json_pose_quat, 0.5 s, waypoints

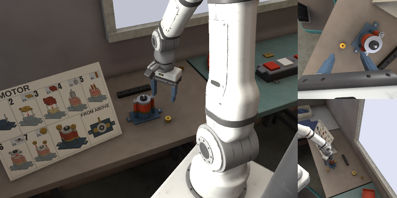R 364 -160 131, 1 1 -100, 99 16 1, 67. Camera -44 389 698, 50 -57 -65, -77 -64 -3
{"arm": {"position": [0.364, -0.160, 0.131], "rotation": [0.001, 0.648, 0.762, 0.004], "gripper": 0.067}}

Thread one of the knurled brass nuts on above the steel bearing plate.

{"arm": {"position": [0.346, -0.167, 0.043], "rotation": [-0.001, 0.586, 0.811, 0.001]}}
